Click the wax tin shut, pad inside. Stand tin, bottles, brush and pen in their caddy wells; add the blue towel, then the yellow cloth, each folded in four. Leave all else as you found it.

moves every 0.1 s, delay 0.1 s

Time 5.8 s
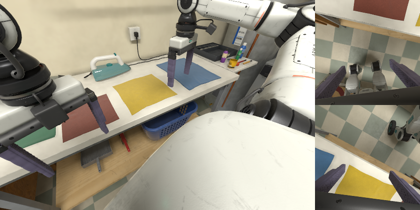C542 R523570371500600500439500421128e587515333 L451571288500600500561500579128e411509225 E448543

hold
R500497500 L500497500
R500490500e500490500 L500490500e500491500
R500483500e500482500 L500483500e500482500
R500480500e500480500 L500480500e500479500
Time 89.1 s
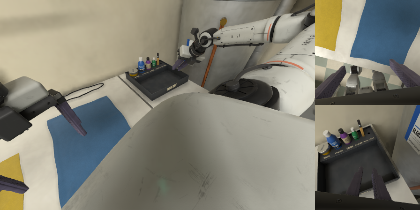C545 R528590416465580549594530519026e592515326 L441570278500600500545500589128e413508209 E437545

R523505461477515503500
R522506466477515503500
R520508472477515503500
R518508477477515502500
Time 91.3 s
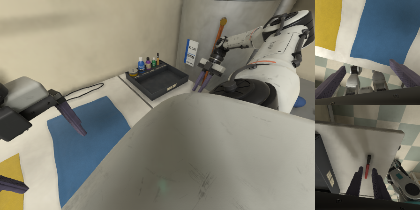C545 R555610387461587469561500421026e583523338 L441570278500600500545500589128e413508209 E437545

hold
R500501500
R499505500
R499510500
R499512500500499500500
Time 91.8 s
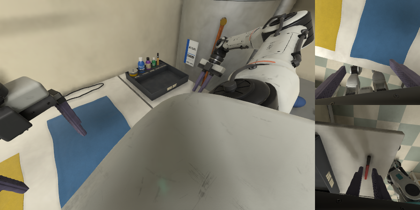C545 R555611387461587469561500421026e583523339 L441570278500600500545500589128e413508209 E437545

R500511500
R500507500
hold
hold
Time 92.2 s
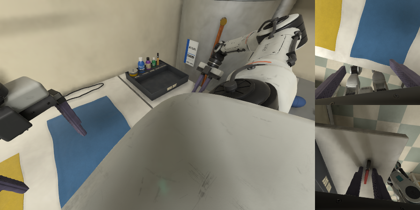C545 R555616387461587469562500421026e582525340 L441570278500600500545500589128e413508209 E437545

R500500500500500500474
hold
hold
hold
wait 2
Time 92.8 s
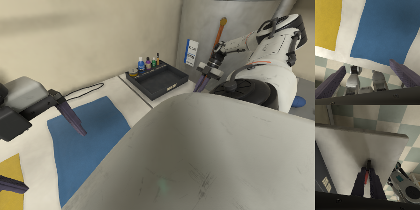C545 R555616387461587469562500421009e582525340 L441570278500600500545500589128e413508209 E437545

hold
hold
R500486500
R499471500501499500500
R498460502504497500500
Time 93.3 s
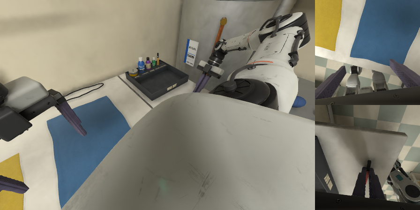C545 R555612387461587469562500421009e582524339 L441570278500600500545500589128e413508209 E437545

R495456504508494499500e512482482
R490467507514490498500
R486482510519487497500
R485489511521485497500
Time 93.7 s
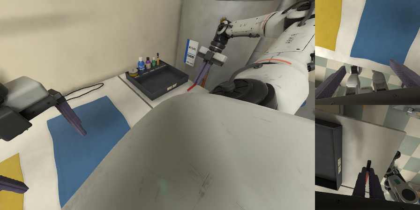C545 R551596389467592480571511430009e587516332 L441570278500600500545500589128e413508209 E437545

R484489512522484497500
R484488513522485497500
R484488514522485498500
R483489517522485498500
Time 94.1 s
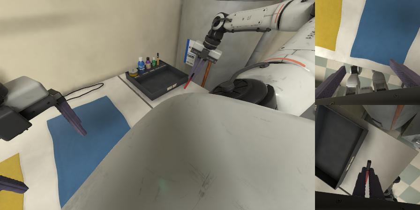C545 R544591395474596505586526456009e591510325 L441570278500600500545500589128e413508209 E437545

R482490521522485497500
R481490526522485496500e502502498
R479490532522485497500
R477492540522485497500
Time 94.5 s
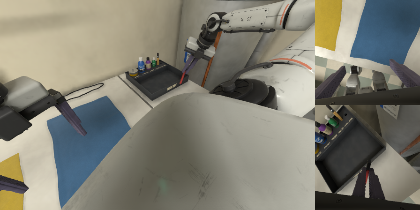C545 R536586405474591531594531487009e593508322 L441570278500600500545500589128e413508209 E437545

R476493546522485497500
R476494550521486497500
R477495553520487498500
R477496554519488498500
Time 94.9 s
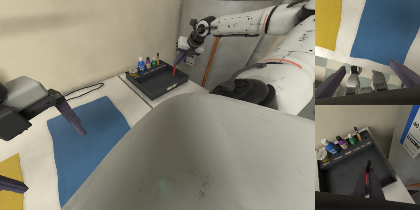C545 R525583426468579552595526519009e589512329 L441570278500600500545500589128e413508209 E437545

R478497554518489497500
R478497554517489497500
R478497554517489498500
R479498553517490498500
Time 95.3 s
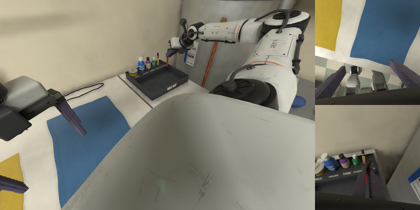C545 R515582449460565564590515542009e581522341 L441570278500600500545500589128e413508209 E437545

R480499550516490498500
R485503539513492498500
R491507526509495499500
R496505514505498499500
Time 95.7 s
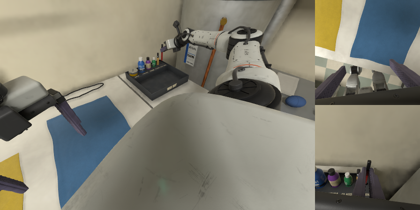C545 R506582468451552570583502556009e567534351 L441570278500600500545500589128e413508208 E437545

R499502505
hold
hold
R501507500
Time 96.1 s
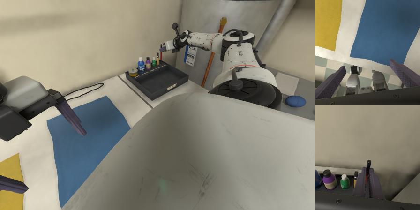C545 R506583470451550571582500557009e563536353 L441570278500600500545500589128e413508209 E437545

R500513499
R500514499
R500512500
R500510500
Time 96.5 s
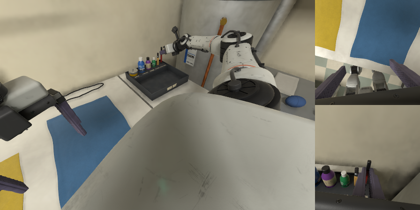C545 R506588470451550571582500557009e563537353 L441570278500600500545500589128e413508209 E437545

R500511500
R500513500
R500516500
R500517500
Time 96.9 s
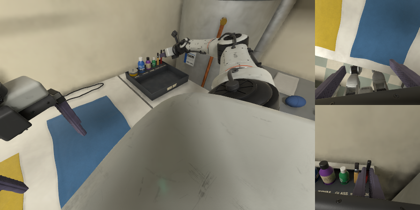C545 R506593470451550571582500557009e561538353 L441570278500600500545500589128e413508209 E437545

R500516500
R500509500
hold
R500500500
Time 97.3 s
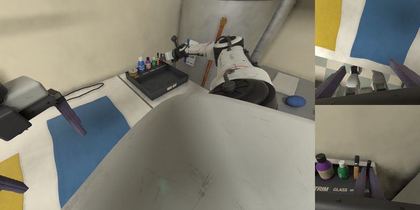C545 R506598470451550571582500557009e559540354 L441570278500600500545500589128e413508209 E437545

hold
R500500500500500500510
R500500500500500500506
hold
hold
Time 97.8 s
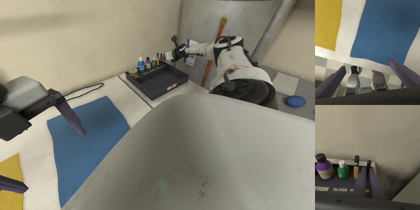C545 R506598470451550571582500557018e559540354 L441570278500600500545500589128e413508209 E437545

hold
hold
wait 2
E509501
E532505
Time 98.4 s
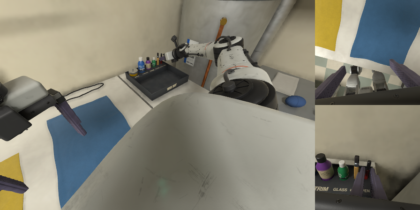C545 R506598470451550571582500557015e559540354 L441570278500600500545500589128e413508209 E437545

E565510
E597515
E617518
E622519
